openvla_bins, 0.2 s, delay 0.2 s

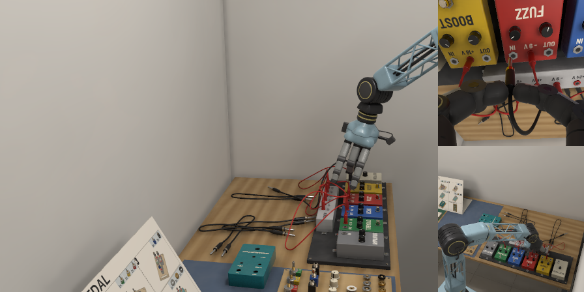R 431 81 1815, -17 91 37, -42 27 -86, 4, tips 0 -15 159, 30 95 176, 0 12 161, -30 95 177. Base. Camera 722, -5 -96 -27

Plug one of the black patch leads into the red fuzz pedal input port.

127 131 129 128 128 128 0 128 128 128 128 128 128 128 128 128 128 128 128 128 128 128
